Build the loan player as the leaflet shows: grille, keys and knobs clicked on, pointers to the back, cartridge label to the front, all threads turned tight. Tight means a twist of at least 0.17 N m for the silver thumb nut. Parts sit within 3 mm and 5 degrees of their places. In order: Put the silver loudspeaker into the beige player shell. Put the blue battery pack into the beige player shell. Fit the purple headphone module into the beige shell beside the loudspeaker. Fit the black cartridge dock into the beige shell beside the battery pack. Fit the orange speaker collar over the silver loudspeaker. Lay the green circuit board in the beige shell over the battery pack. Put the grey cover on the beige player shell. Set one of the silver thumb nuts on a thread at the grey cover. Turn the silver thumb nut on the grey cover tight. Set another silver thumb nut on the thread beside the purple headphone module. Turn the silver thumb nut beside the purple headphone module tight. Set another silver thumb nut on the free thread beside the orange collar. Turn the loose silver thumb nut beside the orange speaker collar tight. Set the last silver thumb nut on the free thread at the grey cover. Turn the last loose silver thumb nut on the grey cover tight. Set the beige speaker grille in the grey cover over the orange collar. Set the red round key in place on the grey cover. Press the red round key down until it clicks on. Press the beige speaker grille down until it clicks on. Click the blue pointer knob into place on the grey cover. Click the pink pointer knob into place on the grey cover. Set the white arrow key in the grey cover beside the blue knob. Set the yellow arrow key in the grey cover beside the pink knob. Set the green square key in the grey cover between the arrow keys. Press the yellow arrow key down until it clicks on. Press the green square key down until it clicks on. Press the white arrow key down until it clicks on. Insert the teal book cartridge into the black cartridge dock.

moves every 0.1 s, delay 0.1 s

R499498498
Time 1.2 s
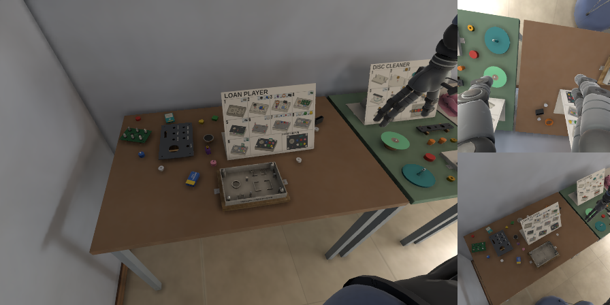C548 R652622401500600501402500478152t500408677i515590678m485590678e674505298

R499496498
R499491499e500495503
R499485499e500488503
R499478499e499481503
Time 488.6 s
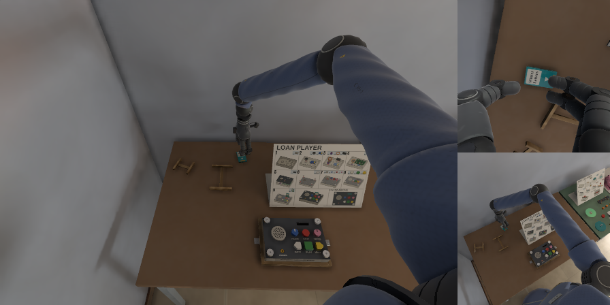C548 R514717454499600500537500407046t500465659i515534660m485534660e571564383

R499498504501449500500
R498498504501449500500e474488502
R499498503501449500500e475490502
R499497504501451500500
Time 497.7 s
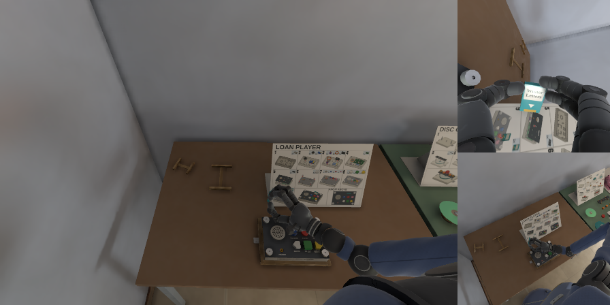C548 R539694365432516571509405530030t500473659i515518657m485532662e677606286

R528501481486528528500
R529502482488528528500
R529502483490528528500
R529502483492528528500e483538474
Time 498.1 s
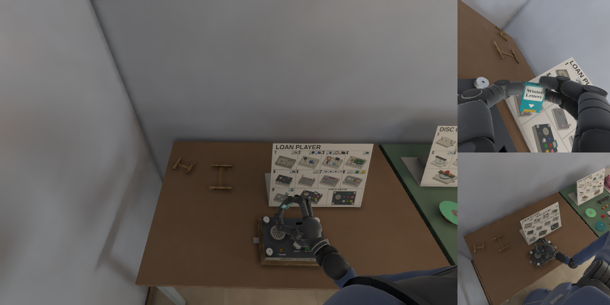C547 R554695358461512591563431536030t500473659i515518657m485532662e674618276

R527502484494526526500
R522502487497522521500t500510496i500499500m500482492
R518502490498518518500e486528470
R516502491499517517500e487527457
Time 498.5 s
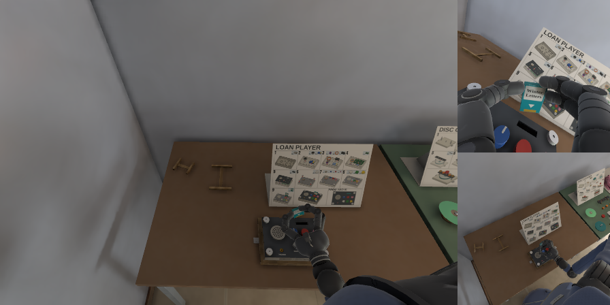C547 R565696353486512598589458518030t500473659i515518657m485532662e669631266

R516502490500516516500e486526449
R515501490501514514500e486522452
R511501492501511510500e488516465
R507500495501507506500e492510479
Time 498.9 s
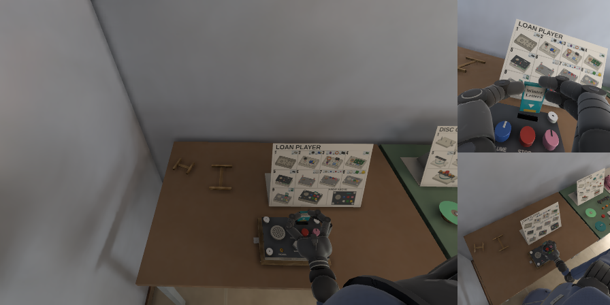C547 R572697350504512599598481498029t500473660i515517657m485532662e663641248

Re497504491
hold
hold
hold
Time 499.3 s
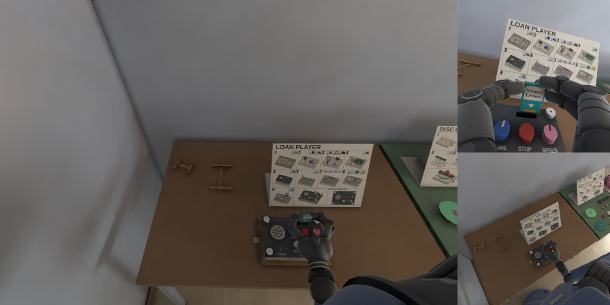C547 R575697348510511599599487492029t500473660i515517657m485532662e661643242

hold
R495503499499500496500e498502492
R492506500497499493500e495504484
R493507499498499495500e496503483
R497505499e499500486
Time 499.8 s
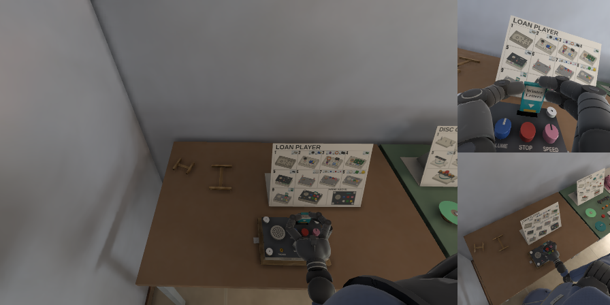C547 R574699349510512599598483492029t500473660i515517657m485532662e659645239

R499504499e500500488
R499504499e500500489
R499504499e499500489
R499503500e499500489
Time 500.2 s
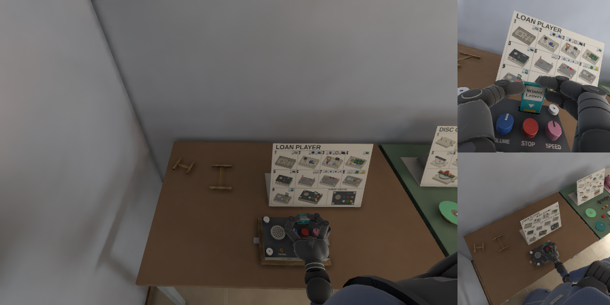C547 R573702349510513599598480493029t500473660i515517657m485532662e657647233

R498502499e498501488
R497502499e498501488
R499502499500499501500e499499489
R501504499500499503500e500497490
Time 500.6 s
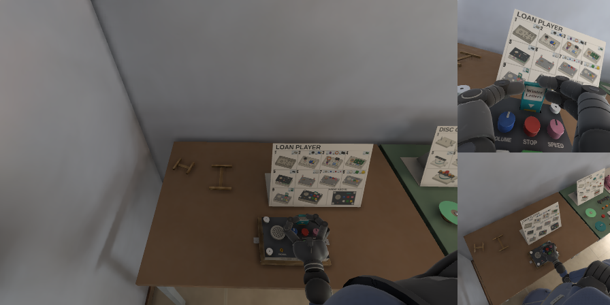C547 R572703349510513599598480493029t500473660i515517657m485532662e655648228

hold
hold
hold
hold
hold
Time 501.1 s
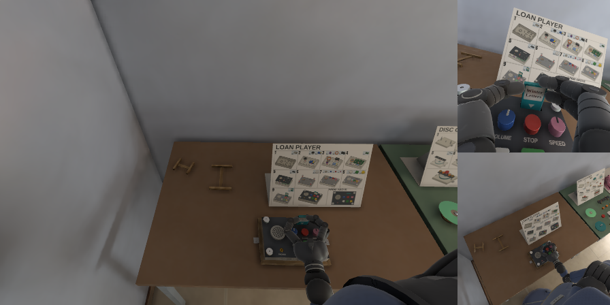C547 R573704349509513599598483494029t500473660i515517657m485532662e655648225

hold
R498499500
hold
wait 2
R499500500e500500495
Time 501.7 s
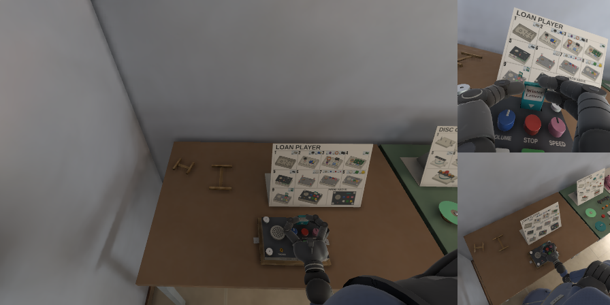C547 R573704349509513599598483494029t500473660i515517657m485532662e655648225

R499501500500500501500e498500490
R500503499500500502500e497500488
R500504499500500503500e498499489
R501506499500500503500
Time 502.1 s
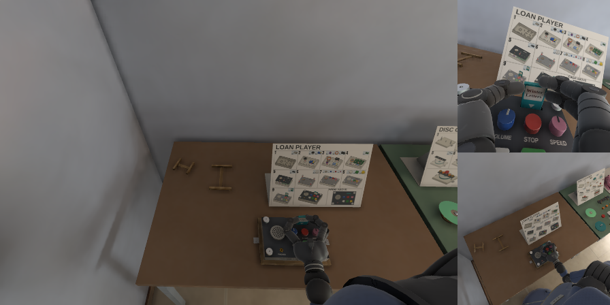C547 R573705349509513599599484493029t500473660i515517657m485532662e654649222

R501508499500500503500
R501508500500500503500
R501505500500500503500
R500502500
